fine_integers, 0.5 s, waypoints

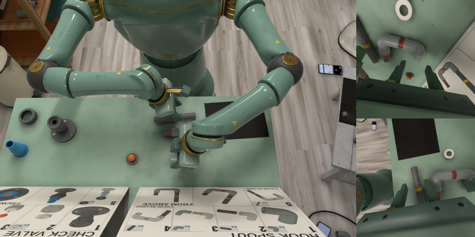R 499 50 56, -4 39 -92, 99 12 0, 43. L 651 42 59, -1 -41 -91, 100 -1 -1, 51. Base. Camera 893 80 867, -41 -3 -91, -1 100 -3
49926,4997,5632,-18702,-21018,-3872,4327,65071,4160,5888,19997,19919,-4368,5125,0,0,0

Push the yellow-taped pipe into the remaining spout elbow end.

50106,4423,1688,-18592,-21104,-3811,4327,65311,4170,1891,20110,19804,-4362,5126,14,12,0
